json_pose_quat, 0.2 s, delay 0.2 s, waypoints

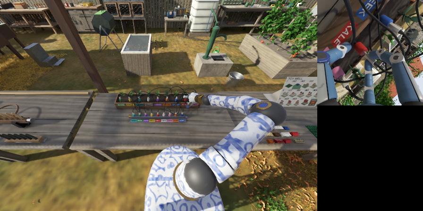R 662 -101 139, 71 31 -64, 58 26 77, 35, tips 0 -53 146, 11 0 142, -12 2 144. Base. Head 0 51. Camera 15 151 825, 63 0 -78, 0 -100 0
{"arm": {"position": [0.662, -0.101, 0.139], "rotation": [0.235, 0.493, 0.759, 0.354], "gripper": 0.035, "thumb": [0.000, -0.053, 0.146], "index": [0.011, 0.000, 0.142], "middle": [-0.012, 0.002, 0.144]}, "base": [0.000, 0.000, 0.000], "head": [-0.005, 0.893]}

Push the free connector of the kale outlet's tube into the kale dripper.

{"arm": {"position": [0.661, -0.101, 0.133], "rotation": [0.233, 0.493, 0.760, 0.354], "gripper": 0.019, "index": [-0.007, -0.001, 0.133], "middle": [0.006, -0.002, 0.133]}, "head": [-0.004, 0.893]}
